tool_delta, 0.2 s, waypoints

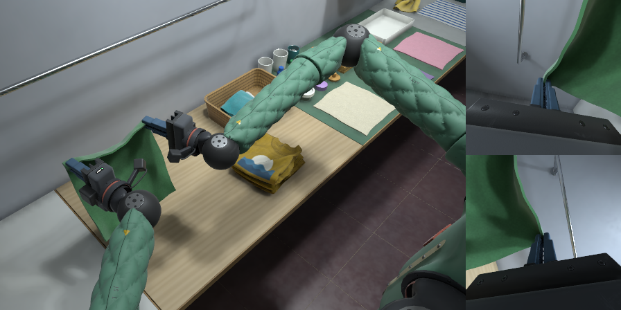R -202 662 761, -89 -1 46, 1 -100 -1, 4. L -348 663 612, -81 -1 59, -1 100 1, 3. Base. Camera 1027, 1 71 70, 100 -2 0

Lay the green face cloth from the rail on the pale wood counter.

R491498479513499503502 L510502481486502501497 B500500500
